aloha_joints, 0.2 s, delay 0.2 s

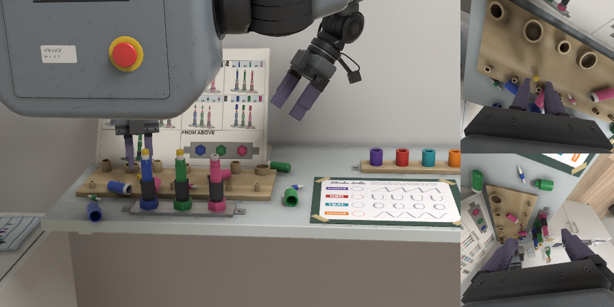R joints 103 48 -120 92 -57 45 21, 468 -214 200, -30 54 -79, -88 -48 0, 94. L joints 96 20 -125 96 -57 2 1, 471 119 68, 0 0 -100, 27 -96 0, 30. Torso joints 608. Base. Camera -1018 -364 621, 93 17 -33, 17 -98 -4
[1.674, 0.347, -2.174, 1.667, -0.996, 0.042, 0.011, 0.32, 1.803, 0.834, -2.090, 1.602, -1.003, 0.779, 0.358, 1.00, 0.608, 0.000, 0.000, 0.000]

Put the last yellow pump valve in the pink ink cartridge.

[1.664, 0.351, -2.180, 1.650, -0.989, 0.042, 0.002, 0.32, 1.803, 0.834, -2.091, 1.602, -1.003, 0.779, 0.358, 1.00, 0.608, 0.000, 0.000, 0.000]
